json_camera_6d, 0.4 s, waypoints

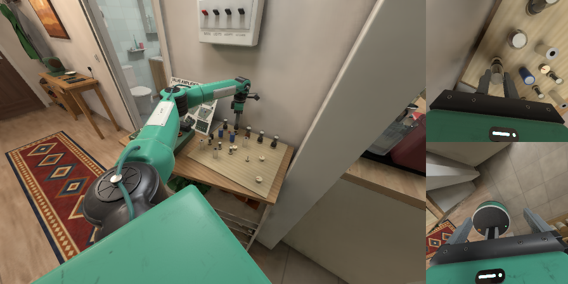R 506 192 257, 0 77 64, 62 50 -60, 110. L 148 -132 862, 1 77 64, -20 63 -75, 27. Base. Head 52 40. Camera 564, 0 -76 -64
{"right": {"position": [0.506, 0.192, 0.257], "rotation": [0.787, -0.398, 0.472, 0.617, 0.505, -0.604], "gripper": 0.110}, "left": {"position": [0.148, -0.132, 0.862], "rotation": [0.979, 0.124, -0.161, -0.203, 0.630, -0.750], "gripper": 0.027}, "base": [0.000, 0.000, 0.000], "head": [0.906, 0.697]}

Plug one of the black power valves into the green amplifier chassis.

{"right": {"position": [0.506, 0.192, 0.257], "rotation": [0.787, -0.398, 0.472, 0.617, 0.506, -0.603], "gripper": 0.110}, "left": {"position": [0.096, -0.162, 0.823], "rotation": [0.981, 0.117, -0.154, -0.194, 0.631, -0.751], "gripper": 0.000}, "base": [0.000, 0.000, 0.000], "head": [0.906, 0.697]}
